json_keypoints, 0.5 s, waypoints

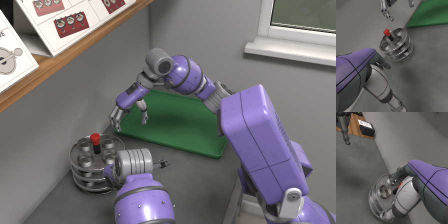R 498 -344 266, 2 1 -100, 93 36 2, 70, tips 15 4 124, 24 89 125, 6 90 125, -10 41 66. L 506 -84 227, 0 0 -100, -51 86 -1, 65, tips 15 8 124, 15 -100 126, 6 -44 74, -10 -40 66. Base. Camera 411 592 952, -3 -82 -57, -100 4 0
{"right": {"points": [495.6, -345.9, 386.0, 455.9, -360.6, 265.0, 540.2, -328.2, 267.1], "thumb": [15.0, 4.0, 124.1], "index": [23.7, 88.9, 125.2], "middle": [6.0, 89.7, 125.5], "ring": [-10.3, 40.7, 65.9]}, "left": {"points": [505.5, -83.3, 346.5, 484.3, -47.1, 226.3, 527.3, -120.5, 226.7], "thumb": [14.7, 8.3, 124.2], "index": [15.2, -100.1, 125.5], "middle": [6.0, -43.6, 74.3], "ring": [-10.1, -40.2, 66.2]}, "base": [0.0, 0.0, 0.000]}

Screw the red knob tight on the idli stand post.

{"right": {"points": [493.4, -345.6, 386.0, 452.6, -360.0, 265.2, 537.2, -327.3, 266.8], "thumb": [15.1, 4.1, 124.1], "index": [23.8, 88.5, 125.1], "middle": [6.0, 89.6, 125.5], "ring": [-10.3, 40.6, 65.4]}, "left": {"points": [505.8, -83.4, 346.3, 484.6, -47.1, 226.1, 527.7, -120.6, 226.5], "thumb": [14.6, 8.5, 124.5], "index": [15.1, -102.0, 125.5], "middle": [6.0, -43.6, 74.4], "ring": [-10.1, -40.2, 66.3]}}
